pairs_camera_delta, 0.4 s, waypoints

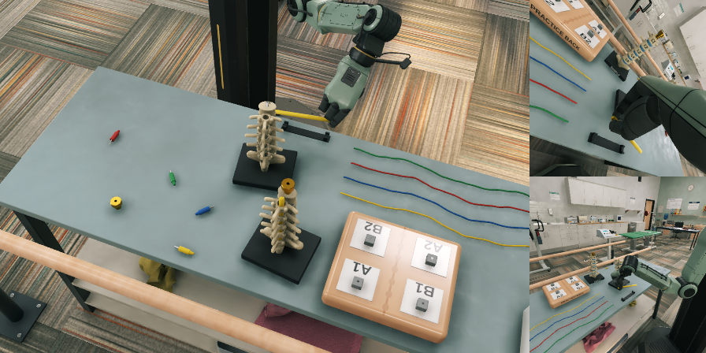R 181 -147 1326, -21 49 85, -49 70 -52, 0, tips 19 43 148, 22 67 150, 8 53 77, -13 50 69. Base. Camera 1097, 1 -59 -81

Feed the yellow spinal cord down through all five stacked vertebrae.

position x=-23 y=-10 z=-57 rotation rx=-6.8 ry=+14.4 rz=+2.7 thumb thumb_x=+2 thumb_y=+12 thumb_z=-4 index index_x=+2 index_y=-12 index_z=-4 middle middle_x=+0 middle_y=+1 middle_z=-1 ring ring_x=+0 ring_y=+2 ring_z=-1 | base forward=+0 left=+0 turn_left=+0.0
